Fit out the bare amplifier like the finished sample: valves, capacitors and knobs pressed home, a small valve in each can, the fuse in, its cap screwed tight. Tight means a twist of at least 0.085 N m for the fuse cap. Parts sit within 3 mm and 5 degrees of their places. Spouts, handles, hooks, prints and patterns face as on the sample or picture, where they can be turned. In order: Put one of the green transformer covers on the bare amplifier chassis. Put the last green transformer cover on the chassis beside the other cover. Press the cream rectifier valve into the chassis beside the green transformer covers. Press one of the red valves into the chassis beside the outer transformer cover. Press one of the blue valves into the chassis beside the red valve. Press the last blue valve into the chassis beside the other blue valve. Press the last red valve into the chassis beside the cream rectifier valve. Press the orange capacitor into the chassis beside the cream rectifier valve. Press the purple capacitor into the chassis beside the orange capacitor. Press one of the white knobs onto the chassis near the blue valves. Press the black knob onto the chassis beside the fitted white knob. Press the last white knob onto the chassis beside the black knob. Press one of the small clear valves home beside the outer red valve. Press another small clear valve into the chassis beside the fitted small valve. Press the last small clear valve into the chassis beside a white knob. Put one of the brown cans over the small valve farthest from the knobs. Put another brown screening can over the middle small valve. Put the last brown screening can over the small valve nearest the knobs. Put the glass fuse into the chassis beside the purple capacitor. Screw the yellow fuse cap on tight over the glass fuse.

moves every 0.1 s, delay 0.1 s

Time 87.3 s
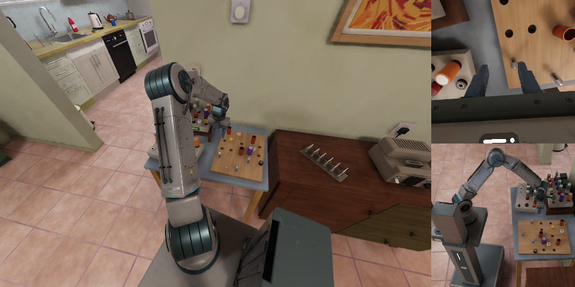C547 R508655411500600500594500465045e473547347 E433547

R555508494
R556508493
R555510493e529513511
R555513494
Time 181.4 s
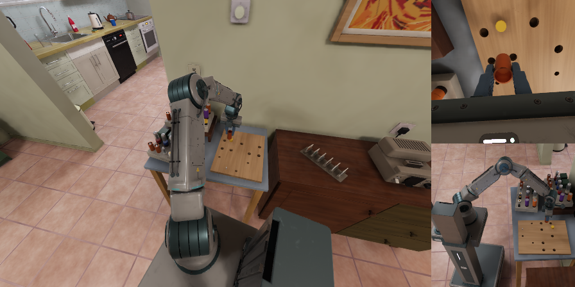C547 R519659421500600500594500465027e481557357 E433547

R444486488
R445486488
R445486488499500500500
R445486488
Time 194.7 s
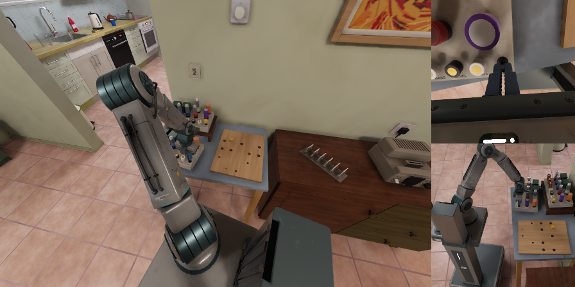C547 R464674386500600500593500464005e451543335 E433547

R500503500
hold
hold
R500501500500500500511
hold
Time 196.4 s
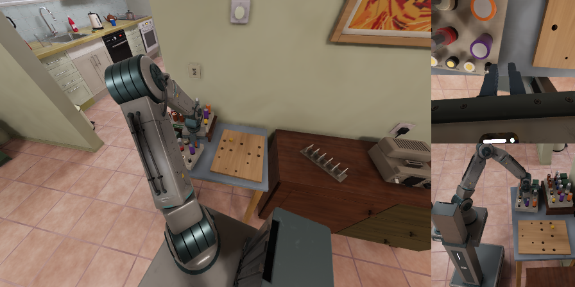C547 R476657395500600500600500494016e459538332 E433547

R526505521500481500520
R526507520501481500500
R526508520501481500500
R527509520500480500500
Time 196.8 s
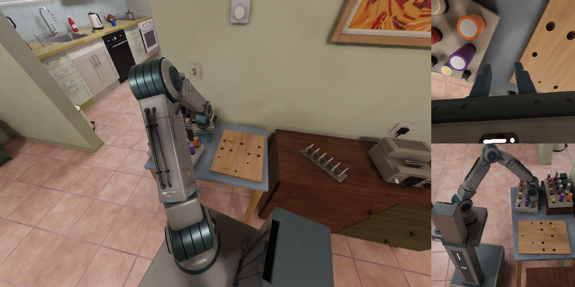C547 R486659403500600500598500522036e467541340 E433547

R527511521500480500500
R526512521500481500500
R526512520500481500500
R526512520501481500500
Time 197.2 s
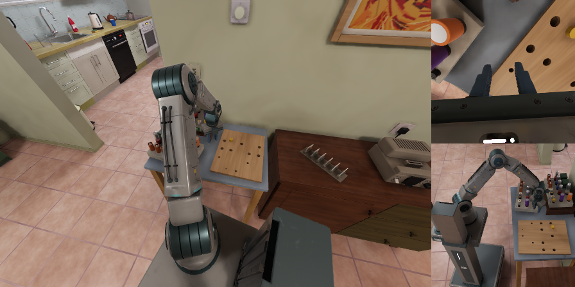C547 R497664412500600499588500548036e475547348 E433547

R527512520501481500500
R527512521500481500500
R526512521500481500500
R526513521501480500500
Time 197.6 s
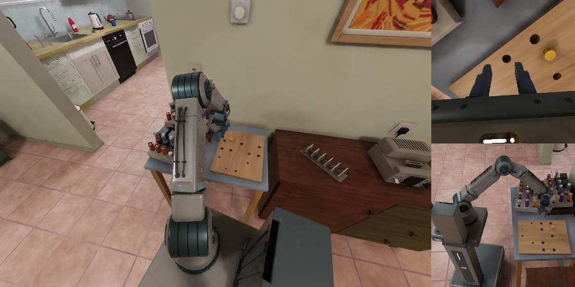C547 R508669420500600499571501570036e484554355 E433547

R527513520501480500500
R527513520500481500500
R526514520500482500500
R524515519500482500500e518526512
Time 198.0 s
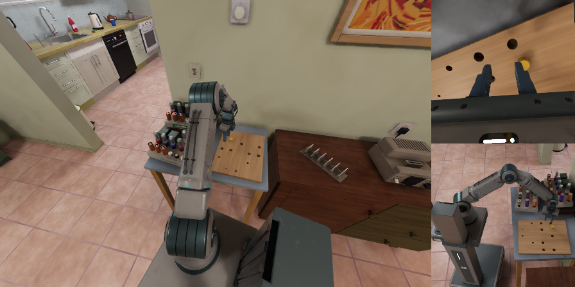C547 R519674429500600499549501587036e494563360 E433547

R519515515501486500500e514523510
R512514509501491500500
R506509504
R502504501
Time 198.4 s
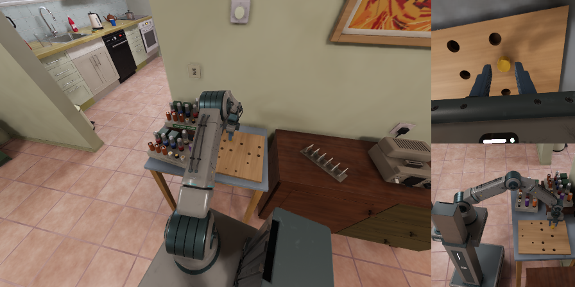C547 R526680434500600500533500594036e500573365 E433547

hold
R499500500500500500500
hold
hold
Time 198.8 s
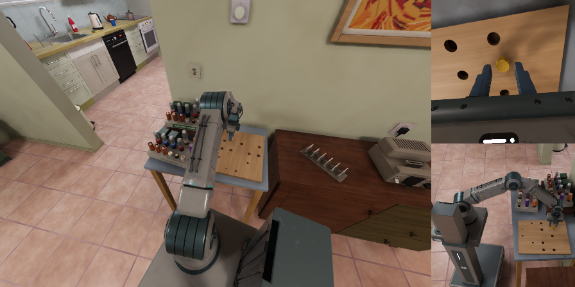C547 R526681434500600500533500594036e501574365 E433547

hold
R500505499
R501511499
R501513499
R500511500
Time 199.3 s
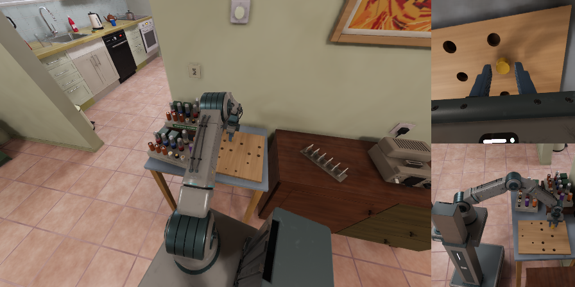C547 R526683434500600500533500594036e501575366 E433547

R500506500
hold
hold
hold
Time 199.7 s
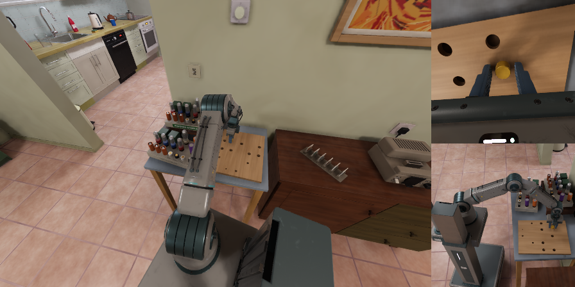C547 R527686434500600500533500594036e501577366 E433547

R500500500500500500464
hold
hold
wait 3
R499498499
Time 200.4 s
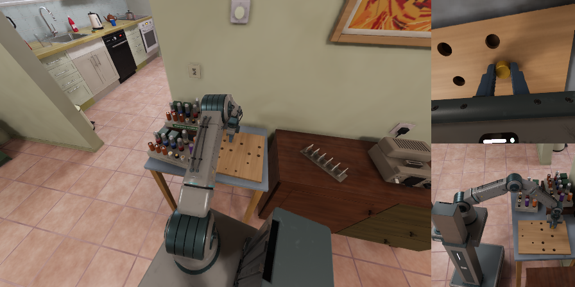C547 R527686434500600500533500594022e501577366 E433547

R499492499500499500500
R497484498500497500500
R490475492500493500500
R481469486500488500500
